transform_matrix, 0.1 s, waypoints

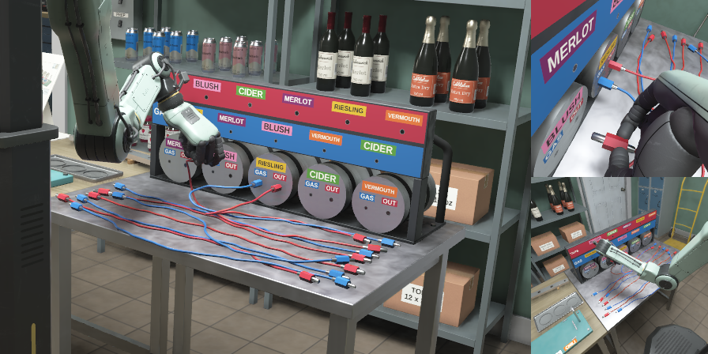R 623 113 95, 33 12 -94, -2 -99 -13, 2, tips 22 40 128, 25 68 130, 8 54 76, -14 51 68. Base. Camera -859 -987 558, 82 51 -25, 54 -84 7
matrix: 0.943 -0.022 0.332 0.623 -0.064 -0.991 0.117 0.113 0.326 -0.131 -0.936 0.095; gripper: 0.002; thumb: 0.022 0.040 0.128; index: 0.025 0.068 0.130; middle: 0.008 0.054 0.076; ring: -0.014 0.051 0.068
base: 0.000 0.000 0.000

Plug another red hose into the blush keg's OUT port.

matrix: 0.919 -0.060 0.390 0.637 -0.111 -0.988 0.109 0.081 0.378 -0.143 -0.914 0.047; gripper: 0.001; thumb: 0.024 0.055 0.121; index: 0.028 0.055 0.123; middle: 0.008 0.053 0.076
